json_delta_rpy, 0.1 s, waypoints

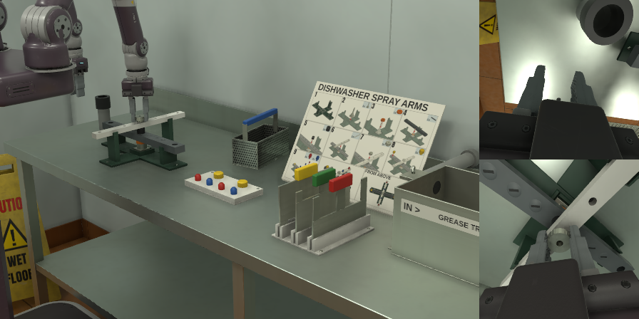R 408 -73 906, 0 1 -100, -77 64 1, 29. L 386 268 938, 0 0 -100, 0 -100 0, 38. Base. Camera -827 -1891 1494, 64 70 -32, 73 -68 -2

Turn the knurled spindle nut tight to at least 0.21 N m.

{"right": {"position": {"x": -1.4, "y": -0.8, "z": 0.1}, "rotation": {"roll": -0.3, "pitch": -0.4, "yaw": -19.0}, "grip": 0.00}, "left": {"position": {"x": -0.4, "y": 0.3, "z": 0.1}, "rotation": {"roll": 0.0, "pitch": 0.3, "yaw": -0.5}}, "base": {"forward": 0.1, "left": 0.6, "turn_left": 0.0}}
